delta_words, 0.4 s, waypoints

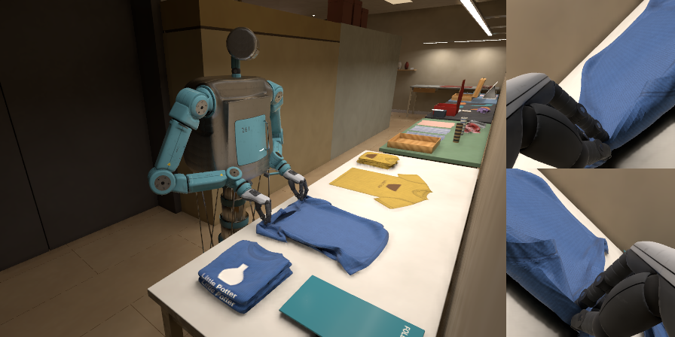R 48 583 1008, 26 94 -22, 72 -34 -60, 0, tips 15 36 124, 22 49 125, 3 46 124. L 213 582 1209, 26 94 -22, -72 34 60, 0, tips 16 -37 125, 22 -50 126, 3 -44 124. Base. Camera 1413, 0 34 94, 100 1 0

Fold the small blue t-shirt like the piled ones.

R left 3 down 5 away 3 tipaway 0t504533485i496477488m503492495 L left 3 down 5 away 3 tipaway 0t504466484i495523488m502507496
